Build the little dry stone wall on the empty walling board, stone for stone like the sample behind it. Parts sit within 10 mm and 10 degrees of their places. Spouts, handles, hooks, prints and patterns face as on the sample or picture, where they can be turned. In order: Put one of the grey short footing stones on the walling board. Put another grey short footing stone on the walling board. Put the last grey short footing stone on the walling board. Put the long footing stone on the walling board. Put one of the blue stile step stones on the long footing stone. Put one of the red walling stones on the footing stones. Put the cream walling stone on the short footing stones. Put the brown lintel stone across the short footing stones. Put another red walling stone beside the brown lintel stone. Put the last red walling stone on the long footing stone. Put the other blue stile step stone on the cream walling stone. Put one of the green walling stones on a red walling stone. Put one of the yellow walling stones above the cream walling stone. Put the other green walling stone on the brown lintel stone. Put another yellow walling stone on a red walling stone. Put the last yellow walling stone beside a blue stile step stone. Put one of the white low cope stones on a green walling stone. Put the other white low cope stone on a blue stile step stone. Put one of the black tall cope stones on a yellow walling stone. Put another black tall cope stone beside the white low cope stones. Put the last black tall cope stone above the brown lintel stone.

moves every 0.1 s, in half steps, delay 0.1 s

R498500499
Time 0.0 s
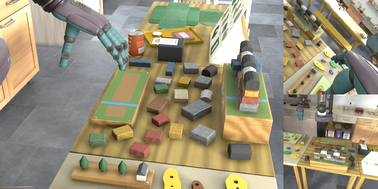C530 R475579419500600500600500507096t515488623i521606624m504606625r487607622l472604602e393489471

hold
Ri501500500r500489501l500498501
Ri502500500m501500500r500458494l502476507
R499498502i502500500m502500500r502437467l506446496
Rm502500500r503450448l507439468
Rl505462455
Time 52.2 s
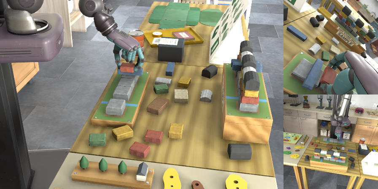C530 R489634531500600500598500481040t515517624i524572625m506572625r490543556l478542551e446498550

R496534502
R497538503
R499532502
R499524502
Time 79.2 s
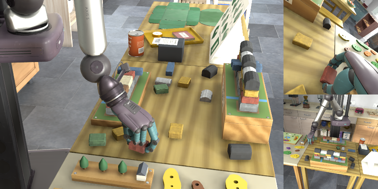C530 R499649448501600500589499455040t515518624i524573625m506573625r490540563l479539557e461517496

R492440619500490500500m500484495r500500497l500500498
R491444628500488500500t503532491r500500497l501501498
R490452636500488500500
R490456636500488500500r500501497l500501498e473450595
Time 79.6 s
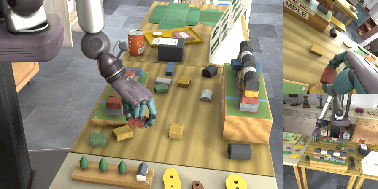C530 R498639466501600500591499459040t515518624i523572626m506573625r490540559l479540554e456507509

R489462637502488501500
R490464638502490501500
R490468638502490501500r499501499l500501498
R492472640500488500500
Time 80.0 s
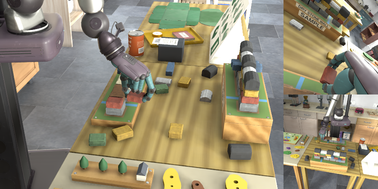C530 R496633488500600500594500465040t515518624i523572626m506573625r490541557l479541552e451500525

R489476640500488500500
R489480640500488500500r500502499
R491486641500488500500
R491490641502488501500
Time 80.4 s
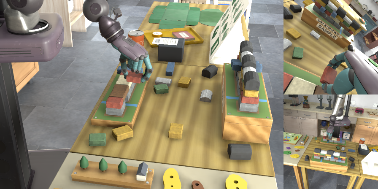C530 R495630511501600499596499471040t515518624i523572626m506573625r490543556l478542551e444496539

R491498641502488501500
R489504643503488500500
R490514633501490498500
R490520617501490498500
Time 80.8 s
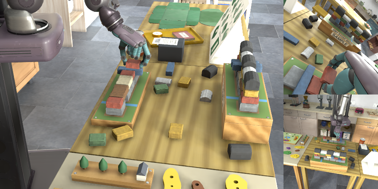C530 R494629533500600500597500478040t515518624i523572626m506573625r490543556l478542551e440496553

R492522593
R494520566
R496516539500498500500
R497508519
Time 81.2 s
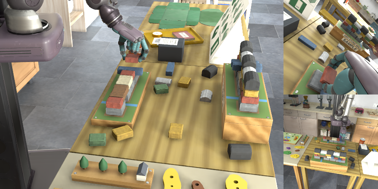C530 R493633548501600500598499481040t515518624i523572626m506573625r490543556l478542551e440499564

hold
hold
hold
hold
hold
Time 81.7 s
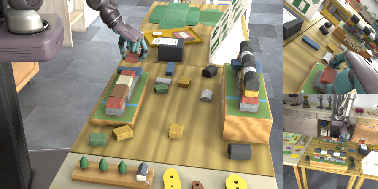C530 R493634550500600500598500481040t515518624i523572626m506573625r490543556l478542551e440499565

R500500497
hold
hold
R500498497
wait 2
R498510496e515510507
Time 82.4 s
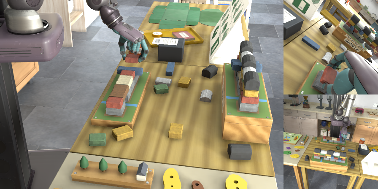C530 R493634550500600500598500481040t515518624i523572626m506573625r490543556l478542551e440499565

R495522496e529518512
R494534495e547528516
R495538496503498500500e550532516
R497534495e544530513
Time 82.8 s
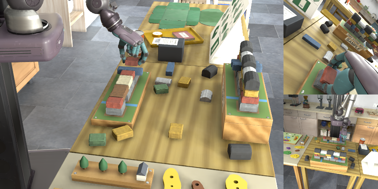C530 R492638549501600500598499481040t515518624i523572626m506573625r490543556l478542551e446503567

R498526496e533524510
R498514496500500500500e520514504
hold
hold
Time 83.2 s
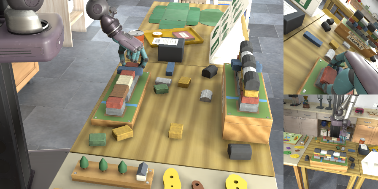C530 R492642549501600501598499482040t515518624i523572626m506573625r490543556l478542551e450506568

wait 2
Rt502517497i499491498m499492498
R498498499t500501500i500499500m500499500
Rt500498500i500502500m500502500
R497494497t500496500i500504500m500504500
R498484499t500492500i500511500m500510500r500499502l500499501
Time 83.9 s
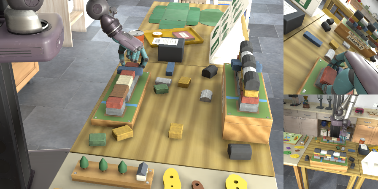C530 R492642549500600501598500482045t515514624i523575626m506575625r490543556l478542551e450505568

R502470501t500494500i500509500r500496504l500498505
R522460514t500498500i500505500m500505500r500499505l500499504
R548462527r500499503l501498504
R582482546r500501504l501499504
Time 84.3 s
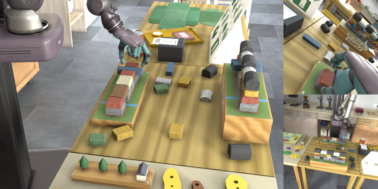C530 R495637551501600501598500482058t514510624i523583626m506583625r490541561l478540555e444502567

R606506561l501499504
R618530568t501501500r500501503
R621544571r500500502
R609546563500500500500
